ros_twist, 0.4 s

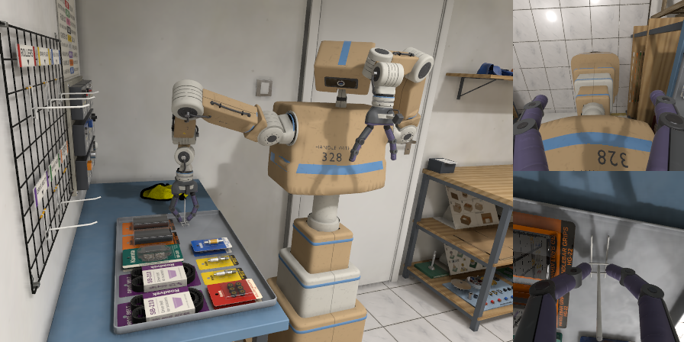R -77 -541 30, 0 0 -100, -13 99 0, 18, tips 0 -17 146, 0 17 147. L 281 -42 339, 0 0 -100, 0 -100 0, 126, tips 0 75 146, 0 -74 147. Base. Camera 1107 -736 566, -89 35 -28, 35 94 7

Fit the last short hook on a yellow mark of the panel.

right_twist: {linear: {x: -0.002, y: 0.001, z: -0.005}, angular: {x: 0.00, y: 0.00, z: 0.00}}
right_gripper: {position: 0.010}
right_thumb: {thumb_x: 0.000, thumb_y: 0.015, thumb_z: 0.000}
right_index: {index_x: 0.000, index_y: -0.013, index_z: -0.001}
left_twist: {linear: {x: 0.000, y: 0.000, z: 0.000}, angular: {x: 0.00, y: 0.00, z: 0.00}}
left_gripper: {position: 0.126}
left_thumb: {thumb_x: 0.000, thumb_y: 0.000, thumb_z: 0.000}
left_index: {index_x: 0.000, index_y: 0.000, index_z: 0.000}
cmd_vel: {linear: {x: 0.000, y: 0.000}, angular: {z: 0.000}}
